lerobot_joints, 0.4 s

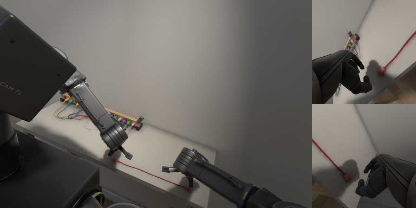R joints 100 69 -117 127 39 -70 63, 479 -309 49, 1 -32 -95, 100 4 0, 10, tips 15 23 91, 14 56 92, 6 36 62, -8 34 55, -18 32 50. L joints 111 5 -125 112 66 -79 107, 463 26 50, -2 33 -94, -100 -4 1, 11, tips 14 -23 91, 14 -56 92, 5 -37 62, -8 -34 55, -18 -33 50. Torso joints 639. Base. Camera -72 -262 647, 84 23 -50, 35 -92 16
{"right_j1.pos": 99.8, "right_j2.pos": 69.2, "right_j3.pos": -117.2, "right_j4.pos": 126.5, "right_j5.pos": 38.7, "right_j6.pos": -70.3, "right_j7.pos": 63.2, "right_grip.pos": 13, "right_thumb_x.pos": 14.5, "right_thumb_y.pos": 23.3, "right_thumb_z.pos": 90.8, "right_index_x.pos": 14.3, "right_index_y.pos": 55.8, "right_index_z.pos": 91.9, "right_middle_x.pos": 5.5, "right_middle_y.pos": 36.5, "right_middle_z.pos": 62.1, "right_ring_x.pos": -8.0, "right_ring_y.pos": 34.1, "right_ring_z.pos": 55.2, "right_little_x.pos": -17.5, "right_little_y.pos": 32.4, "right_little_z.pos": 50.2, "left_j1.pos": 111.5, "left_j2.pos": 4.6, "left_j3.pos": -125.3, "left_j4.pos": 111.6, "left_j5.pos": 66.5, "left_j6.pos": -79.3, "left_j7.pos": 106.8, "left_grip.pos": 13, "left_thumb_x.pos": 14.1, "left_thumb_y.pos": -23.1, "left_thumb_z.pos": 90.8, "left_index_x.pos": 14.3, "left_index_y.pos": -55.8, "left_index_z.pos": 92.0, "left_middle_x.pos": 5.4, "left_middle_y.pos": -36.6, "left_middle_z.pos": 62.0, "left_ring_x.pos": -8.3, "left_ring_y.pos": -33.5, "left_ring_z.pos": 55.5, "left_little_x.pos": -17.6, "left_little_y.pos": -32.6, "left_little_z.pos": 49.8, "t1.pos": 639.3, "forward.pos": 0.0, "left.pos": 0.0, "turn_left.pos": 0.0}

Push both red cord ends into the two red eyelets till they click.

{"right_j1.pos": 99.8, "right_j2.pos": 69.2, "right_j3.pos": -117.2, "right_j4.pos": 126.5, "right_j5.pos": 38.8, "right_j6.pos": -70.2, "right_j7.pos": 63.1, "right_grip.pos": 13, "right_thumb_x.pos": 14.6, "right_thumb_y.pos": 23.4, "right_thumb_z.pos": 90.8, "right_index_x.pos": 14.0, "right_index_y.pos": 55.6, "right_index_z.pos": 91.8, "right_middle_x.pos": 5.5, "right_middle_y.pos": 36.5, "right_middle_z.pos": 62.2, "right_ring_x.pos": -8.1, "right_ring_y.pos": 33.4, "right_ring_z.pos": 55.5, "right_little_x.pos": -17.3, "right_little_y.pos": 32.4, "right_little_z.pos": 50.3, "left_j1.pos": 111.5, "left_j2.pos": 4.6, "left_j3.pos": -125.3, "left_j4.pos": 111.6, "left_j5.pos": 66.5, "left_j6.pos": -79.3, "left_j7.pos": 106.8, "left_grip.pos": 13, "left_thumb_x.pos": 14.1, "left_thumb_y.pos": -22.7, "left_thumb_z.pos": 90.9, "left_index_x.pos": 14.2, "left_index_y.pos": -56.2, "left_index_z.pos": 91.8, "left_middle_x.pos": 5.4, "left_middle_y.pos": -36.7, "left_middle_z.pos": 61.4, "left_ring_x.pos": -8.3, "left_ring_y.pos": -33.6, "left_ring_z.pos": 55.0, "left_little_x.pos": -17.4, "left_little_y.pos": -32.5, "left_little_z.pos": 49.9, "t1.pos": 639.3, "forward.pos": -0.2, "left.pos": -0.4, "turn_left.pos": 0.0}
